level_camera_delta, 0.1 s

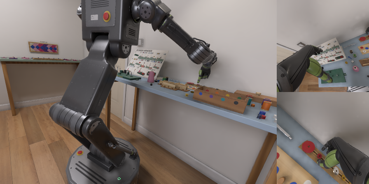R 505 160 1002, -11 99 7, 51 0 86, 23, tips 15 20 125, 16 73 126, 6 44 74, -10 40 67, -21 39 60. L 49 -254 1043, 0 100 0, -49 0 -87, 96, tips 15 12 123, 21 -106 124, 4 -106 125, -13 -107 122, -28 -104 102. Base. Camera 1005, 3 28 96, 100 -9 0

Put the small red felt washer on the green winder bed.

R500505500500500500484t501513497i502481496m500500498r500500497l500501498 L500500500 B500500500
